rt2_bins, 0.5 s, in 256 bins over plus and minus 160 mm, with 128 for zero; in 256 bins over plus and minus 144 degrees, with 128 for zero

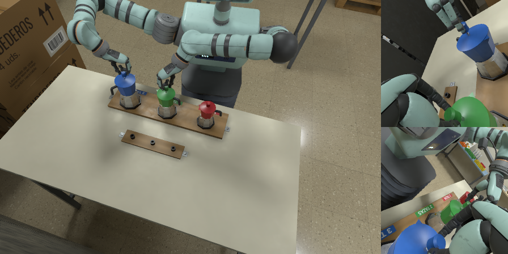R 339 -359 182, 0 0 -100, -7 100 0, 9, tips 13 23 104, 13 54 105, 5 37 61. L 370 -182 165, 0 -1 -100, -58 81 -1, 7, tips 13 -25 104, 13 -53 105, 6 -37 61. Base. Camera 973 -35 821, -55 -4 -83, -13 99 4

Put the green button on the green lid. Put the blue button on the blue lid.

0 128 127 123 128 128 128 234 128 128 128 128 128 128 128 128 128 127 127 124 128 128 128 239 128 128 128 128 128 128 128 128 128 128 128 128
